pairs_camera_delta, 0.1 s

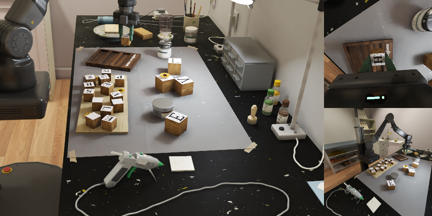R -168 -329 1890, -5 87 49, 97 15 -18, 37. Base. Camera 764, 5 -87 -49

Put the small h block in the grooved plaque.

position x=-1 y=+12 z=+10 rotation rx=+0.4 ry=-0.5 rz=+0.0 grip=-10 | base forward=+0 left=+0 turn_left=+0.0
